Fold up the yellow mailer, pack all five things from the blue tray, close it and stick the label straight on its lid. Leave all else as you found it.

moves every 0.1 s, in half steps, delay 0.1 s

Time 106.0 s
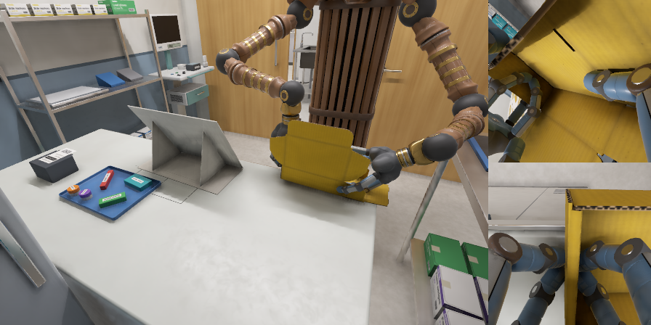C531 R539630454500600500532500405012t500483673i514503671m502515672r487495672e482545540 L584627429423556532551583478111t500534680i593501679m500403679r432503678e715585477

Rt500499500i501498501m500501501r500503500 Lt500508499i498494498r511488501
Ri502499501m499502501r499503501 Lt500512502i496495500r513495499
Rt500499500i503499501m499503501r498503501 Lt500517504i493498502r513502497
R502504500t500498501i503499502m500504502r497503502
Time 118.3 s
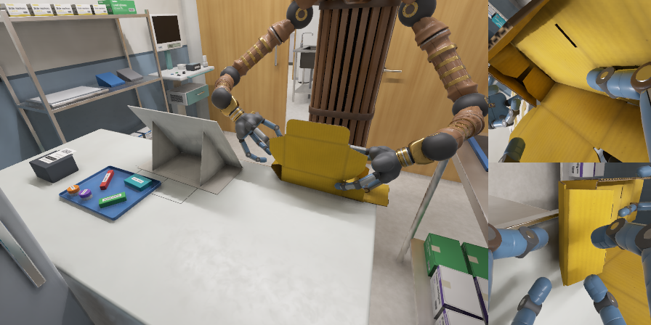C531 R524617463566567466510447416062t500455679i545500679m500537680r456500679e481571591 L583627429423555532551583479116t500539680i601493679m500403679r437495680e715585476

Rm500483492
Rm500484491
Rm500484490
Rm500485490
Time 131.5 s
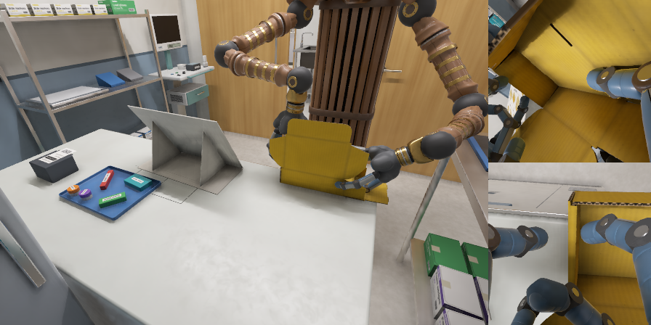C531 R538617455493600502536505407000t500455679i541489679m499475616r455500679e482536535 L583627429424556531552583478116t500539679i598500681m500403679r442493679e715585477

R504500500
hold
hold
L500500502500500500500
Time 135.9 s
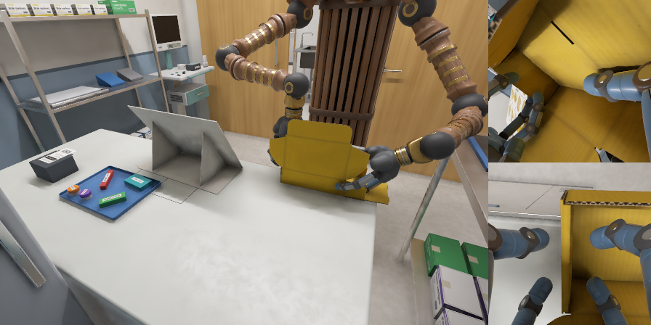C531 R539623453496600502537504407066t500457679i543500679m500542679r457500679e483540537 L582626429423556532551583478111t500534674i600500679m500403679r439500679e714585477

R498526500502500506500 Lt500513508
R500524500 Lt500503506
R502522500500500502500 Lt500496504
R500520500 Lt500495504
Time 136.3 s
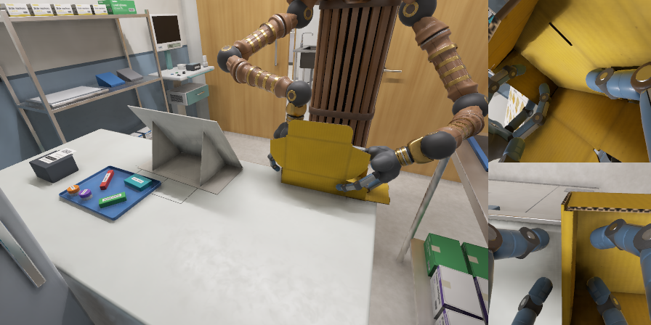C531 R539629453492600504537506407066t500457679i543500679m500542679r457500679e485541535 L583627429424557531552582478114t500536679i600500679m500403679r440500679e715585477

R500520502 Lt500496502
R500520502 Lt500499500
R498522502 Lt500505497
R498526504 Lt500511497
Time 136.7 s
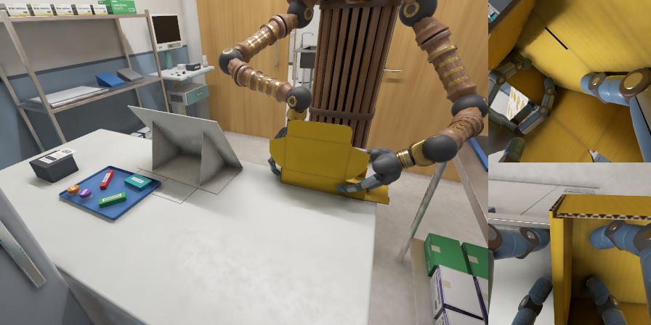C531 R539633453492600504537506407065t500457679i543499679m500542678r457500679e486544535 L584628428423555532551583479107t500530681i600500679m500403679r439500679e715586478

R496534504 L500504504t500511497
R494536504i501502502 L510498498t500511496r502499500
Rm502502503 L522488491t500514498
Ri502503503m503503503 L543484481t500512502r506498500
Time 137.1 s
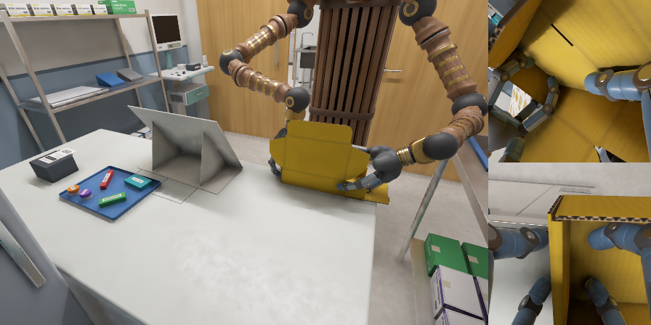C531 R540634453495600502537504407064t500457679i542498676m498541676r457500679e486545536 L585626429423555532551583478114t500537675i600500679m500403679r438500679e714585477

Ri502504504m503504504 L561484474t500505506r507499500e530490503
Rm504505504e511502484 L571484470t500494504r509500500e534486501
Ri503506504 L571486472t500490501r508502499e530486501
Ri503506505m504506505 L559488476t500491499r505503499e522488499
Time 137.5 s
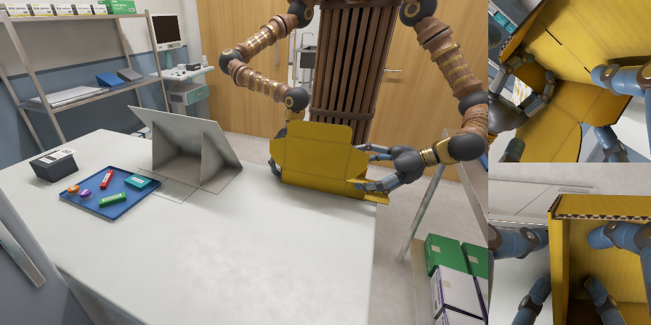C531 R540634452496600502537503407063t500457679i542497677m498540677r457500679e486545536 L598623422422554532549584479119t500542680i600500679m500403679r443499679e721584478

Ri503507505m505507505 L543490481r500503499e516488498
L522494489r495501500
Ri504508504m505508504 L506498496t500499500r494499500
Ri504508504m505509504 L498500500
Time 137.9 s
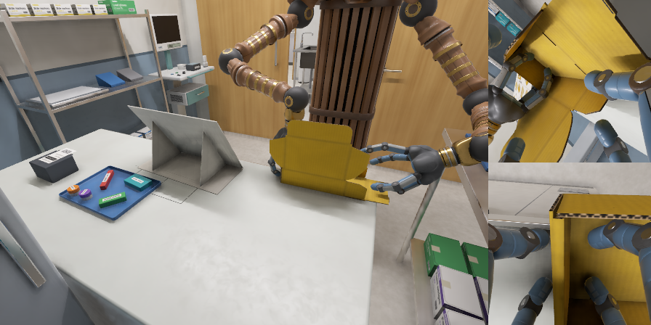C531 R540633452496600502537503407063t500457679i542498678m499540678r457500679e485544536 L606621419422553532549585479113t500535679i600500679m500403679r444501678e725582479

hold
Ri504509504m505509504
Rm505510504
L498500500
Ri505509504m506510504 L498502500
Ri505509504m506510505
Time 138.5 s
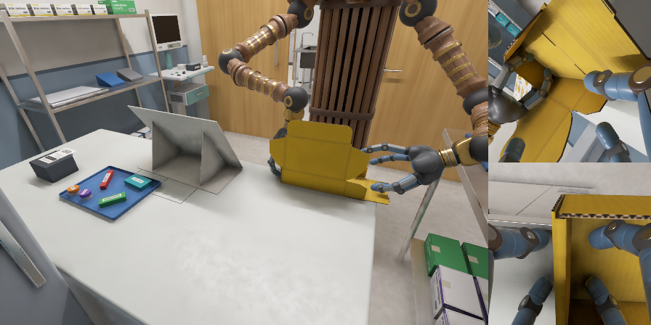C531 R539633453496600502537503407064t500457679i542499678m499541678r457500679e485544536 L606621419422553532549585479112t500535679i600500679m500403679r441500678e725582479

Rm506511505
Ri505510504
hold
Rm506512504 L498500498498500496500t500508500i494500500m500505500r504500500
L496500496496498492500i489500500m500511500r510500500
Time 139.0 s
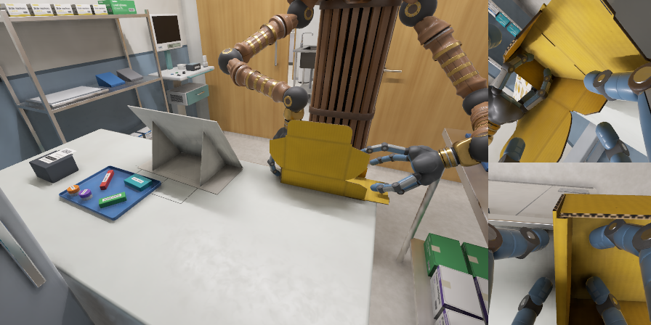C531 R539633453496600502537503407065t500457679i543499679m500541679r457500679e485544536 L606622419422554532549584479112t500535679i600500679m500403679r441500678e725582479

Ri505510503m506512504 L492500494496498486500i487500500m500512500r511500500
L492502492495496482500i487500500m500513500r511500500
Ri505510503m506512504 L492504490493496478500i487500500m500513500r505500500
Rm506513504 L492504490491496478500i487500500m500513500r504500500
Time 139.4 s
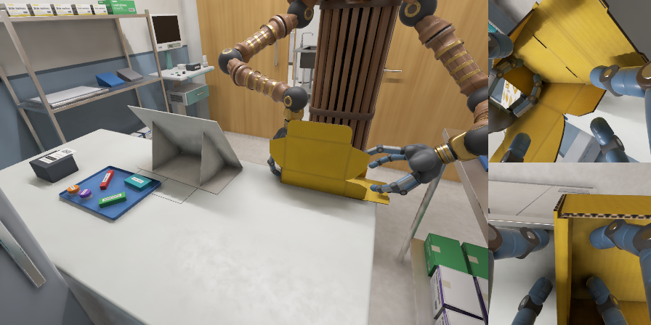C531 R539633453496600502537503407065t500457679i543499679m500542679r457500679e485544536 L605622417428563529559578477106t500543679i585500679m500417679r452500678e725579476

Ri505511503 L490502490491496478500i487500500m500513500r504500500
L490502490491496478500i487500500m500512500e499466466
L492502490491496478500i488500500m500512500
Rm506513504 L492502490491496478500i488500500m500512500
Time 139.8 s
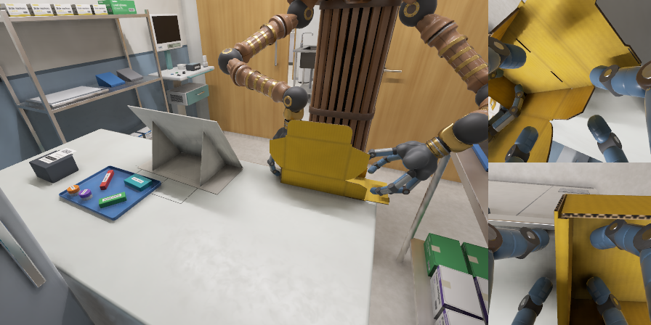C531 R539633453496600502537503407065t500457679i543500679m500542679r457500679e485544536 L604624415439576522571565474091t500543679i570500679m500432679r457500678e725572469

L490504490493494478500i488500500m500512500
L490504490493496478500i488500500m500512500
L492504492491496480500i488500500m500512500
Rm506513504 L492502492493496482500i488500500m500512500
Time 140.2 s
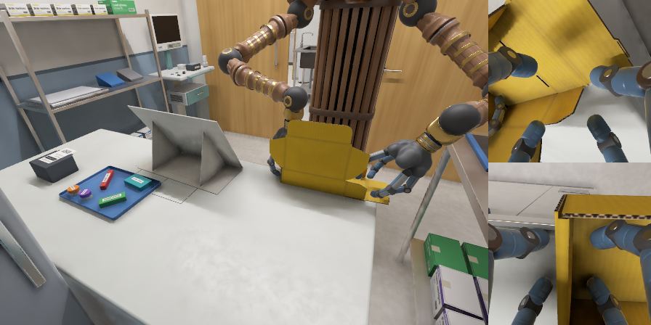C531 R539633453496600502537503407066t500457679i543500679m500542679r457500679e485544537 L603625412451586516582551474077t500543679i556500679m500446679r457500678e722566462

L492502494496498484500i488500500m500506500
Rm505514504 L494502494496498486500i495500500m500505500
L486504504496498490500i495500500m500504500
Rm505514505 L469506519t500497499i498500499m500504499r503500499e482496489
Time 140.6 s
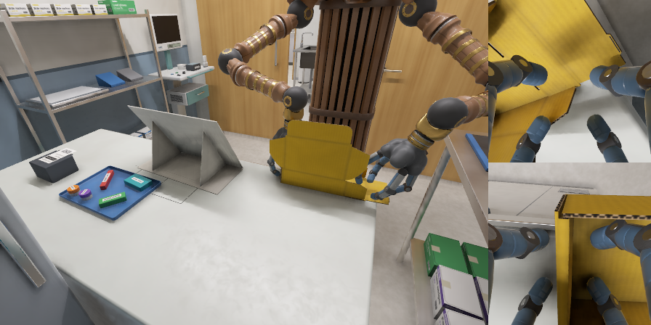C531 R539633453496600502537504407066t500457679i543500679m500543678r457500679e485544536 L602625411460591512587541474069t500543679i545500679m500455679r457500678e719561457

L459506535502494500500t500493498i492500498m500508498r509500498e482506495
L468504549506484500500t500501500i499500500m500501500r500500501
L480500557510474502500t500503501
L488494562514466502500
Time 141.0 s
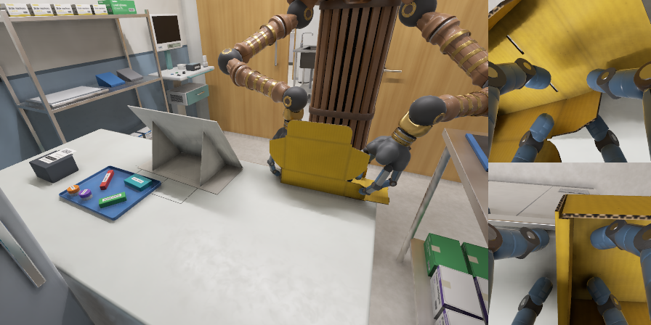C531 R539633453496600502537503407066t500457679i543500679m500543678r457500679e485544537 L595626419460591510590541482060t500540678i541500678m500460678r461500678e716563456

Ri504510503 L484492565516462502500r497499501
L470494559516462500500r500499499
L454494549510466498500
L443498538498472498500r503499499
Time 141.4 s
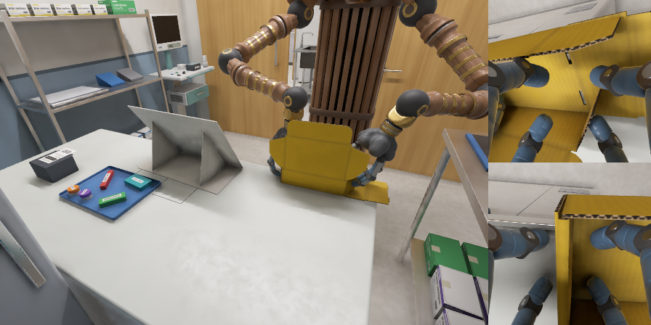C531 R539633453496600502537503407066t500457679i543500679m500543678r457500679e485544537 L590625432457590508590542513065t500543679i543500678m500458678r454500680e717571463

L437504526486478498500r504499499e460516495
L434510514470480499500
L438512502462482499500r504498499
Rm505515505 L446512490460484499500
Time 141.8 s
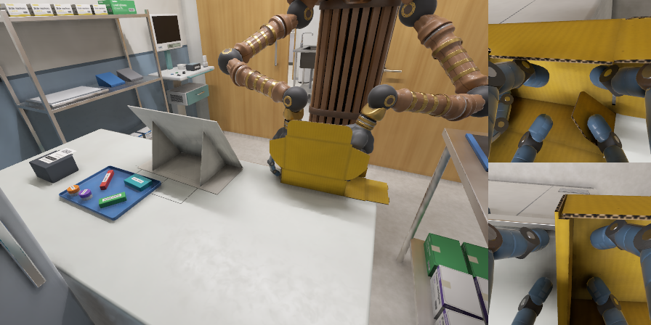C531 R539633453496600502537503407066t500457679i543500679m500543678r457500679e485544537 L577626436458590488587543522065t500543679i543500678m500458678r457501679e709575463

L462510485468488497500
L482506491484494498500
L504492500498504502500r499498500
L524466511508516506500r498497501
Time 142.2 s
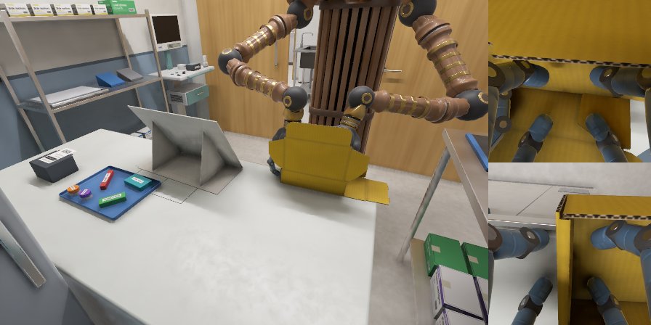C531 R539633453496600502538503407066t500457679i543500679m500543679r457500679e485544536 L570627434461587470586546521065t500543679i543500679m500458678r460500678e701578463

L543446519514526508500r497498501
L555440518518536509500r497499501
L560448514522546511500r498501500
Ri504509503 L564464506522554511500r499502500
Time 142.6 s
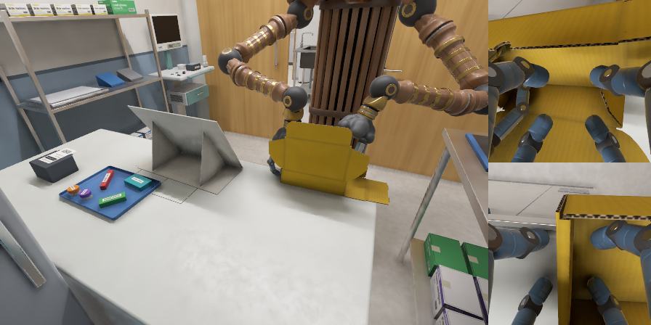C531 R539633453496600502537503407066t500457679i543500679m500543679r457500679e485545537 L579616438451586488586550507065t500543679i543500679m500458679r458498679e713573463

L564474498522558513500
L564476496522558515500r500501500
L562482508520554515500
L563492534516548513500
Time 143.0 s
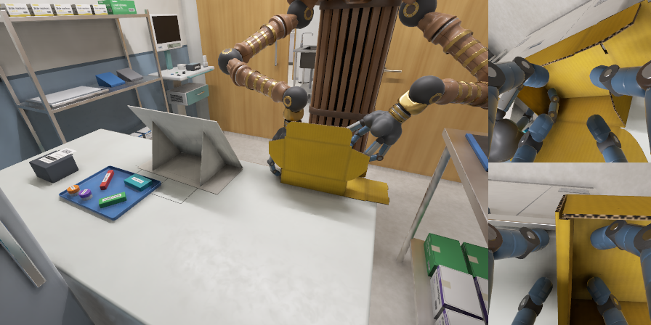C531 R539633453496600502537503407066t500457679i543500679m500543679r457500679e485545537 L593610440445581522579559481065t500543679i543500679m500458679r457500679e727564463

L556504554510540510500e527504523
Ri503509503 L542510559506526506500e525508525
L523524541504514504500e515514522
Rm505515506 L504548516
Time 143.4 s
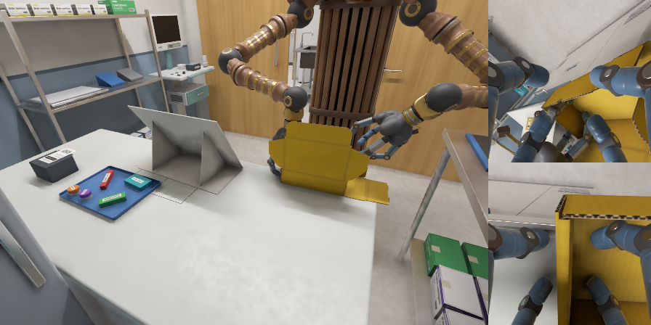C531 R539633453496600502537503407066t500457679i543500679m500543679r457500679e485544537 L604611451447575540568565467065t500543679i543500679m500458679r457500679e734564468

L486554484
L469534457
L458512443500502498500
Rm505516505 L450504446e444484452
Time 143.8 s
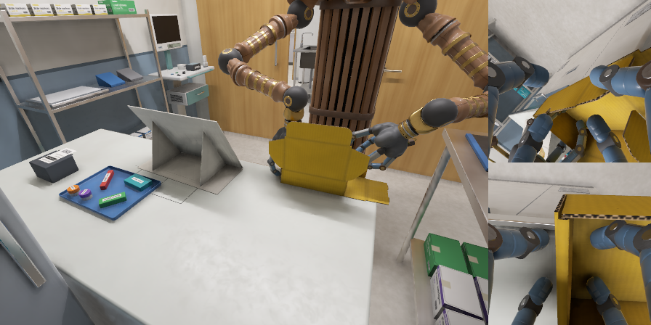C531 R539633453496600502537503407065t500457679i543500679m500542679r457500679e485545537 L600619446448574542567566467065t500543679i543500679m500458679r457500679e729568468

L441500460e445486458
L431498480e443494466
Rm505517505 L430500504e449502478
L435500528t500499499e462506487
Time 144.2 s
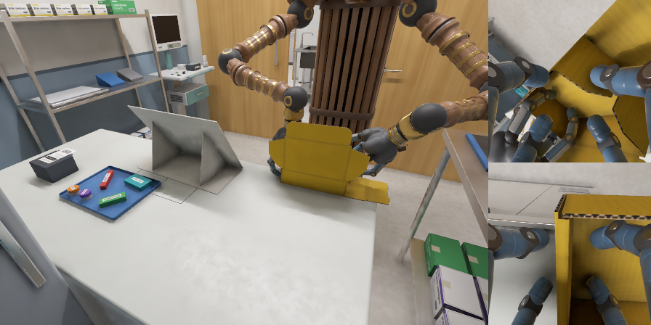C531 R539633453496600502538503407065t500457679i543500679m500542679r457500679e485544537 L587619439449575543567566466066t500544679i543500679m500458679r457500679e717566459

L447500546i499500500e476510499
L468502557t500498499e492514508
L485500548e502514512
L495500524e504508506
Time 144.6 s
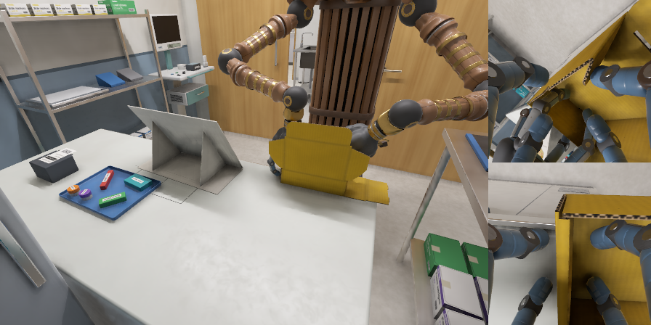C531 R539633453496600502538503407066t500457679i543500679m500542679r457500679e485544537 L578620449449575542568565466065t500543678i543500679m500458679r457500679e711567457

L502490496500498502500t500499500e506498500
Rm504517504 L511466472496498504500e514484494
L529450459490496504500
L549452460478490505500
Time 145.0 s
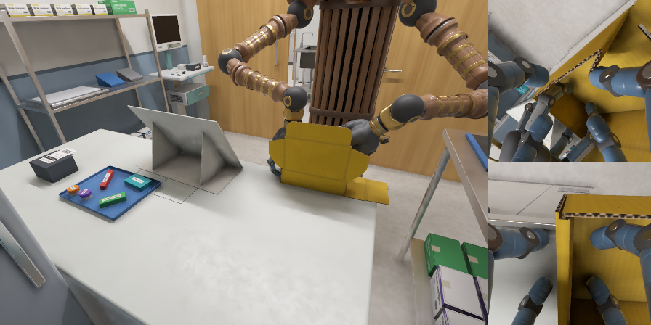C531 R539633453496600502538503407066t500457679i543500679m500543679r457500679e485544537 L579615447446575539567566465064t500542678i543500679m500458679r457500679e713566458

Rm504517505 L567472470466484505500e591476531
L582498487458480505500t500501500e619454538
L588516501454478503500e627438546
Rm505517505 L588522507454480503500e614458562
